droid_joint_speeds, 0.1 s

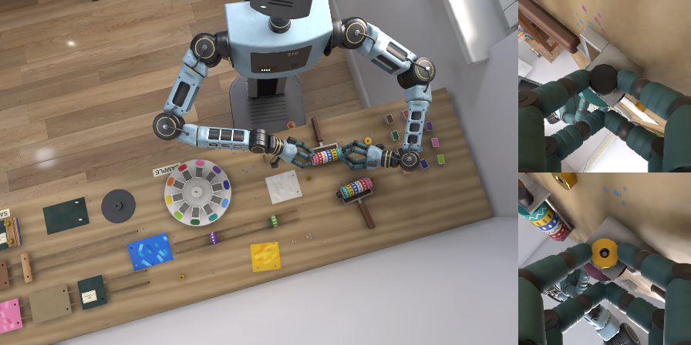R joints 71 42 -88 121 -124 25 62, 433 80 45, 29 84 -45, -76 -8 -64, 16, tips 19 -16 129, 19 16 130, -19 5 126, -19 -4 126. L joints 59 61 -64 83 -41 89 42, 443 211 45, -29 -84 -46, 76 8 -64, 17, tips 19 16 130, 19 -18 131, -19 -5 126, -19 5 126. Torso joints 570. Base. Camera 602 -139 1164, -12 2 -99, 13 99 0

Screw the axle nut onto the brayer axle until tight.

[0.25, -0.19, 0.06, -0.46, 1.79, 0.43, -0.67, 0.99, -0.001, -0.010, 0.011, 0.000, 0.010, 0.010, 0.000, 0.010, 0.013, 0.000, -0.011, 0.018, -0.17, 0.46, 0.15, 0.70, -0.21, -0.64, -0.55, 0.98, 0.000, 0.010, 0.006, 0.000, -0.010, 0.010, 0.000, -0.010, 0.010, 0.000, 0.011, 0.006, 0.000, 0.000, 0.000, 0.00]
